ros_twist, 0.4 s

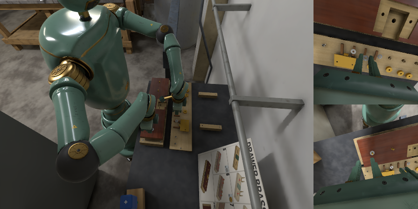R 335 -253 147, 1 0 -100, -1 100 0, 28. L 460 -89 64, 0 0 -100, 0 100 0, 17. Base. Camera 451 -567 811, -13 56 -82, 99 14 -6

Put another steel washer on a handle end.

right_twist: {linear: {x: 0.077, y: 0.071, z: -0.031}, angular: {x: 0.00, y: 0.00, z: 0.00}}
right_gripper: {position: 0.028}
left_twist: {linear: {x: -0.119, y: 0.133, z: 0.104}, angular: {x: 0.00, y: 0.00, z: 0.00}}
left_gripper: {position: 0.007}
cmd_vel: {linear: {x: 0.000, y: 0.000}, angular: {z: 0.000}}
